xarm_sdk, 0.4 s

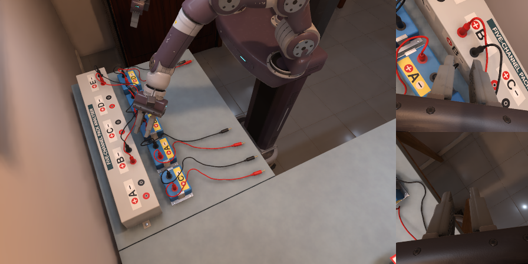R 415 -406 159, 32 -14 -94, -41 -91 0, 25. L 572 156 151, 54 36 -76, 72 -67 20, 25. Base. Camera 615 655 870, -24 -49 -84, -90 43 0
right.set_servo_cartesian([415.1, -406.4, 159.4, -179.8, -20.1, -24.1])
right.set_gripper_position(224)
left.set_servo_cartesian([572.5, 155.8, 151.2, 165.5, -38.0, 56.2])
left.set_gripper_position(227)
base.move(0.0, 0.0, 0.0)

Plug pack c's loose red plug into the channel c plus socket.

right.set_servo_cartesian([415.4, -406.3, 159.1, -179.8, -20.1, -24.1])
left.set_servo_cartesian([549.1, 172.4, 152.4, 163.0, -21.5, 87.4])
